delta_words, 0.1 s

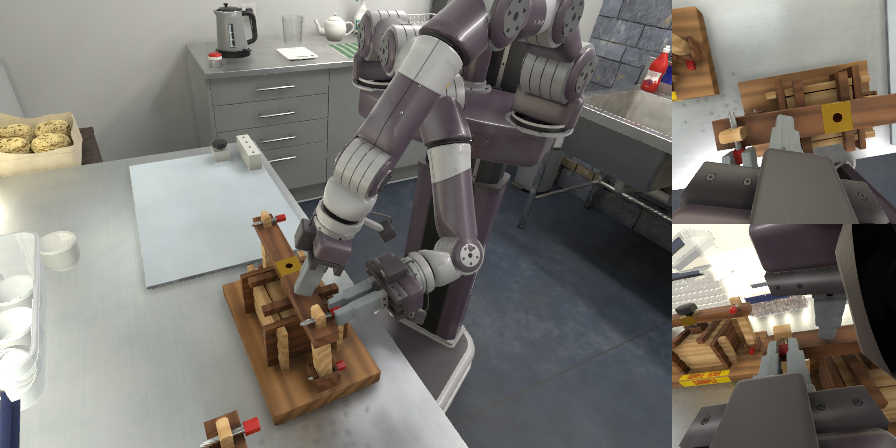R 23 483 450, -89 17 -43, -44 -2 90, 13. L -32 474 491, -35 94 -4, -11 1 99, 0. Base. Camera 673, 2 58 81, 100 -4 0

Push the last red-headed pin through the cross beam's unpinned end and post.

R left 9 down 1 near 3 tipaway 0 close 13 L right 3 down 9 away 2 tipaway 1 tipright 1 B500500500
